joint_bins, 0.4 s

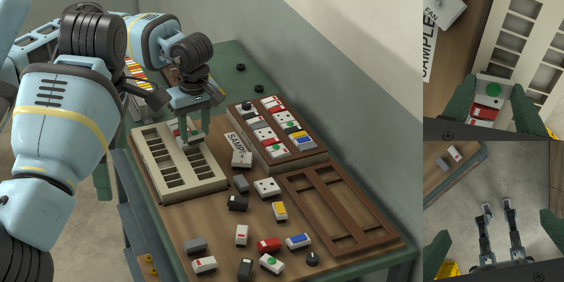R joints 144 18 -71 89 -64 115 -99, 428 -62 359, 0 0 -100, 0 -100 0, 110. L joints 119 65 -86 101 -89 94 -24, 502 385 93, 0 -1 -100, -86 -51 1, 44. Torso joints 386. Base. Camera 628 -751 934, -6 79 -60, 100 6 -2

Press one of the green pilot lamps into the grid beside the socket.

128 128 128 128 128 128 128 255 126 128 128 133 127 128 113 78 128 128 128 128
